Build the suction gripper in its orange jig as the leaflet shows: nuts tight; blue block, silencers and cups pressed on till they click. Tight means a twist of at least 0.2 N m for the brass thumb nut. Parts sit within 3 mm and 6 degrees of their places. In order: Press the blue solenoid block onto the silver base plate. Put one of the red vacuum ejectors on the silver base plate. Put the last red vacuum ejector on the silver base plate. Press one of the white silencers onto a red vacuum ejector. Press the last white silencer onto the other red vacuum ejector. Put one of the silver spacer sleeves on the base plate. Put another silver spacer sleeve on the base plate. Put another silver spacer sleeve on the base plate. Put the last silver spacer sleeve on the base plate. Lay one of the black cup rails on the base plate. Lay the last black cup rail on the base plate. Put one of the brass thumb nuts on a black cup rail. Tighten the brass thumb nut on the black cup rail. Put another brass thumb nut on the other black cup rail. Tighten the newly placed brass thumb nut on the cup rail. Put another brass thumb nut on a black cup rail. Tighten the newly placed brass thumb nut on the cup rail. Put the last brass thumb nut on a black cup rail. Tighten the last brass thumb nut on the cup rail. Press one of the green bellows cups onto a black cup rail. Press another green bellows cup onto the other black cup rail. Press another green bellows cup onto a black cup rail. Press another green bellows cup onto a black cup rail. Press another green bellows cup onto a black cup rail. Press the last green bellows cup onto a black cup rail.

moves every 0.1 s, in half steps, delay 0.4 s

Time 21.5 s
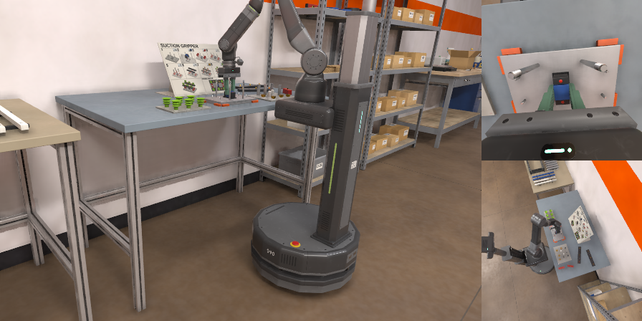C519 R490568690506600494428500431027e528429672

R503498499
hold
hold
R503498499498500499515
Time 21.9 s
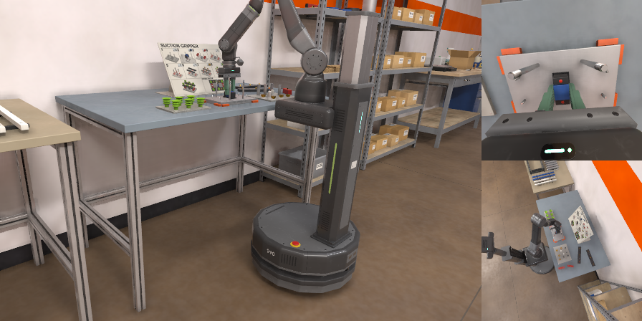C519 R490568690506600494428500431027e528429672

hold
hold
hold
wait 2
R503484499
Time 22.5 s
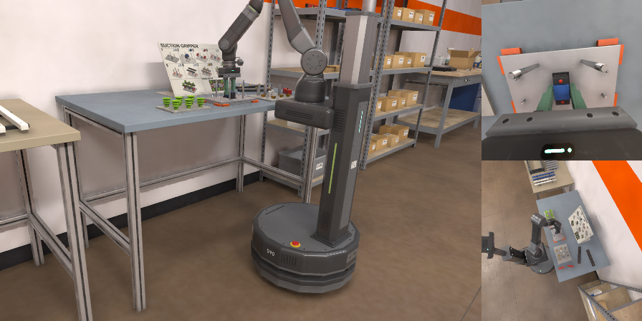C519 R490567690506600493428500431041e529429672

R503456499
R507444504
R519454512
R534472521502500501500
